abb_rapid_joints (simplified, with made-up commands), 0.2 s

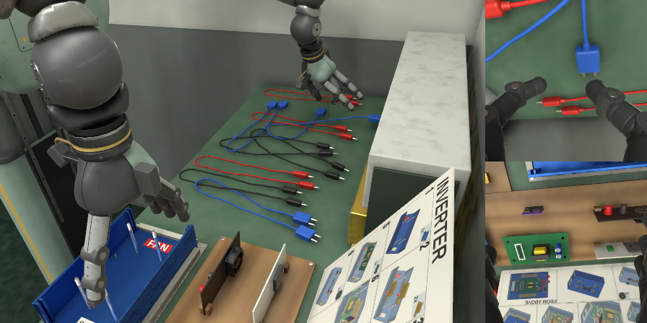R joints 123 50 -124 116 -74 15 62, 474 -281 216, 0 0 -100, 0 100 0, 126, tips 0 -75 145, 23 74 147, 0 74 147, -23 74 147. L joints 55 66 -64 96 -82 -35 94, 518 496 64, 19 30 -93, -93 36 -7, 35, tips 0 27 145, 23 -103 129, 0 -25 146, -23 -103 129. Torso joints 780. Base. Camera 759 -522 567, -38 73 -57, 91 42 -7
T_ROB_R: MoveAbsJ [122.8,50.4,-123.9,116.5,-74.2,14.7,62.0], v10, fine, tool0;
T_ROB_R: g_MoveTo 126.1;
T_ROB_R: Set_thumb [0.0,-75.3,145.1];
T_ROB_R: Set_index [23.0,73.7,146.7];
T_ROB_R: Set_middle [0.0,73.7,146.7];
T_ROB_R: Set_ring [-23.0,73.7,146.7];
T_ROB_L: MoveAbsJ [54.7,66.2,-63.6,95.5,-82.0,-34.8,94.2], v10, fine, tool0;
T_ROB_L: g_MoveTo 34.9;
T_ROB_L: Set_thumb [0.0,27.2,144.7];
T_ROB_L: Set_index [23.0,-102.8,128.8];
T_ROB_L: Set_middle [0.0,-25.4,146.1];
T_ROB_L: Set_ring [-23.0,-102.5,129.1];
Set_torso [780.4];
Set_base [0.0,0.0,0.0];

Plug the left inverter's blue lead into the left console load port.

T_ROB_L: MoveAbsJ [59.6,66.1,-70.1,95.7,-83.7,-33.4,103.9], v150, fine, tool0;
T_ROB_L: g_MoveTo 34.7;
T_ROB_L: Set_index [23.0,-103.2,128.4];
T_ROB_L: Set_middle [0.0,-25.5,146.1];
T_ROB_L: Set_ring [-23.0,-102.8,128.9];
Set_base [0.1,-0.1,0.0];
